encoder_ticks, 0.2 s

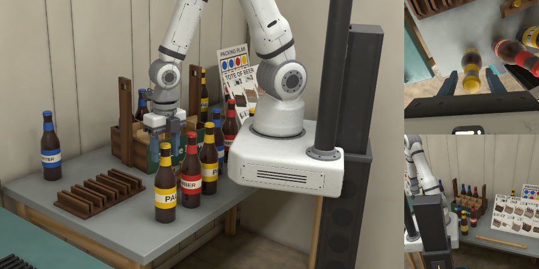R joints -36 20 138 0 21 70, 338 203 200, 0 0 -100, -55 -83 0, 57. Torso joints 602. Base. Camera -62 1393 733, 23 -91 -35, -97 -25 2
1636,2279,3622,2048,2291,2841,57,602,0,0,2048

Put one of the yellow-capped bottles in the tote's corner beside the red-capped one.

1636,2278,3622,2048,2292,2841,17,602,0,0,2048
